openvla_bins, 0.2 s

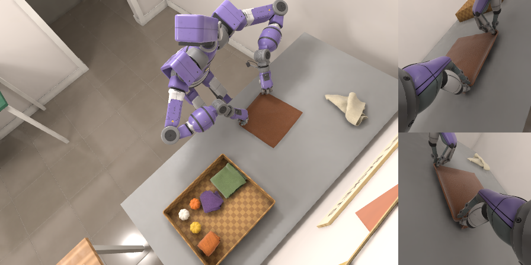R 245 -73 1420, 19 42 89, 98 -9 -17, 0, tips 14 41 125, 27 50 126, 3 50 126, -13 47 122. L 388 -245 1469, 20 42 89, -18 -87 45, 0, tips 16 -43 125, 23 -54 127, 3 -49 126, -13 -47 122. Base. Camera 1311, -19 -41 -89

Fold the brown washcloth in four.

127 128 130 128 128 128 0 128 128 128 128 128 128 128 128 128 128 128 128 127 128 130 128 128 128 0 128 128 128 128 128 128 128 128 128 128 128 128 128 128 128
